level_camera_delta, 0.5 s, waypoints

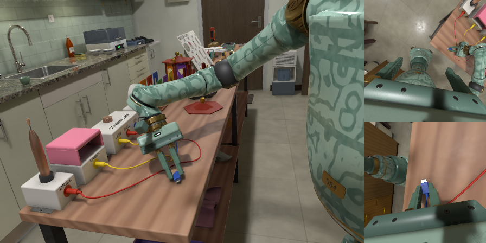R -54 386 608, 32 84 -43, -94 31 -10, 18. L -21 -31 373, 0 100 0, -14 0 99, 110. Base. Camera 406, -3 37 93, 100 9 0

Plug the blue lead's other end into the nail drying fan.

R510506502496499533499 L500500499500500500500 B500500500
